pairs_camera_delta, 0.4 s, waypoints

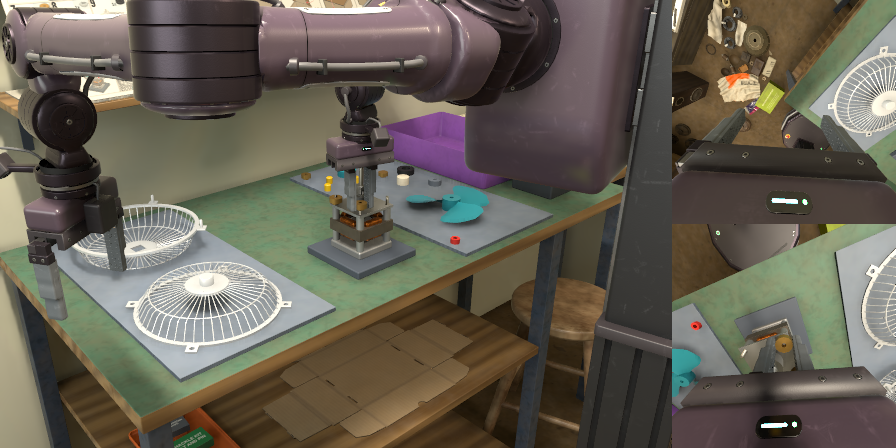R 44 -40 1212, 2 92 40, -90 18 -38, 24. L -298 72 813, 1 91 41, 28 -40 87, 110. Base. Camera 589, -1 -91 -41

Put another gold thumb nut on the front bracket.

R: position x=-1 y=+7 z=+2 grip=-24 | L: position x=+0 y=+0 z=+0 | base forward=+0 left=+0 turn_left=+0.0
